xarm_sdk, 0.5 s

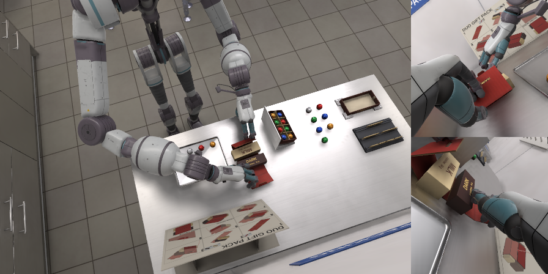R 772 8 11, 37 7 -93, 30 94 19, 0, tips 81 119 98, 33 100 129, 7 105 137. L 587 151 56, 44 -10 -89, -87 20 -45, 19, tips 21 -38 153, 30 -78 154, 6 -78 154. Camera 1008 -185 1218, -38 13 -91, 45 89 -6
right.set_servo_cartesian([772.2, 7.7, 11.4, 168.4, 19.0, 158.6])
right.set_gripper_position(0)
right.move_thumb(80.6, 119.1, 97.8)
right.move_index(33.1, 100.1, 129.3)
right.move_middle(7.1, 104.8, 137.2)
left.set_servo_cartesian([587.0, 151.0, 55.6, -153.1, 0.4, -102.9])
left.set_gripper_position(139)
left.move_thumb(20.9, -38.1, 152.8)
left.move_index(30.3, -77.6, 154.1)
left.move_middle(5.8, -78.4, 154.0)

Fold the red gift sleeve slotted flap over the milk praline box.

right.set_servo_cartesian([773.3, 5.5, 1.5, 170.6, 21.0, 159.4])
right.move_thumb(89.0, 109.5, 104.3)
right.move_index(33.3, 100.8, 129.6)
right.move_middle(7.1, 104.5, 137.3)
left.set_servo_cartesian([618.5, 148.8, 49.6, -149.7, 0.2, -102.9])
left.set_gripper_position(140)
left.move_thumb(20.8, -38.0, 152.8)
left.move_index(30.3, -77.7, 154.1)
left.move_middle(5.8, -78.4, 155.0)
